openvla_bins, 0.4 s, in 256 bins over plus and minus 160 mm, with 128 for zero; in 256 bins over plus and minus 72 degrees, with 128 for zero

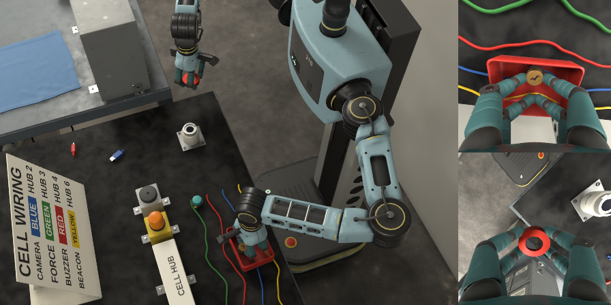R -112 -218 1683, 2 53 85, -35 80 -49, 29, tips 18 -23 130, 19 22 130, -19 23 130, -19 -24 131. L 56 240 1491, 2 53 85, -46 -75 48, 19, tips 19 18 131, 19 -18 131, -19 -6 127, -19 6 127. Base. Camera 2344, -2 -53 -85

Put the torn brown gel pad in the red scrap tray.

128 128 128 128 128 128 31 128 128 128 128 128 128 128 128 128 128 128 128 128 128 128 128 128 128 95 128 142 129 128 111 131 128 113 131 128 143 131 128 128 128
